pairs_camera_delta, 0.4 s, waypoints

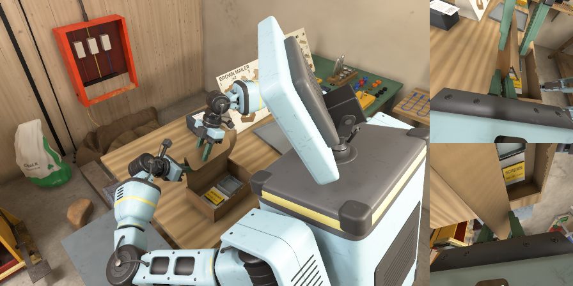R -50 45 1065, -29 90 33, 67 44 -60, 31. L -93 93 1067, 63 9 77, 67 44 -60, 6. Base. Camera 1760, -1 -77 -64

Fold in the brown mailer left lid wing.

R: rotation rx=+0.0 ry=+0.1 rz=+0.4 grip=+30 | L: position x=+2 y=+1 z=+0 rotation rx=+0.0 ry=+0.0 rz=+0.3 grip=-6 | base forward=+0 left=+0 turn_left=+0.0
